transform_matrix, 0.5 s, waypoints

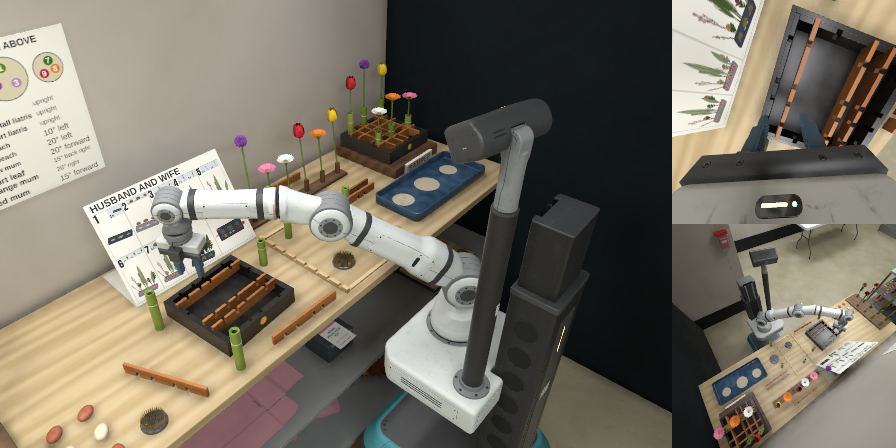R 585 468 127, 7 -11 -99, -88 -48 -1, 44. Base. Camera -425 988 1034, 56 -59 -58, -74 -67 -2
matrix: 0.470 -0.880 0.069 0.585 -0.873 -0.475 -0.109 0.468 0.129 -0.009 -0.992 0.127; gripper: 0.044
base: 0.000 0.000 0.000

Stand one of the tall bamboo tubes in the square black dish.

matrix: 0.881 -0.355 0.311 0.590 -0.338 -0.935 -0.109 0.508 0.330 -0.009 -0.944 0.147
